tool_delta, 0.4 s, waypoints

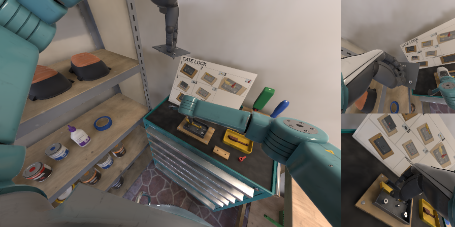R 122 484 415, 3 100 4, 59 -5 81, 11, tips 16 30 125, 16 65 126, 6 45 63. L 0 118 403, 0 100 0, -8 0 -100, 17, tips 15 -29 124, 25 -61 125, 6 -61 125. Base. Camera 542, 0 73 69, 100 0 0

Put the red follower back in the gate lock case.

R427489479501500472505t500496500i500503500m500500508 L500500499500500500485t500485496i499505498m500509496 B500500500
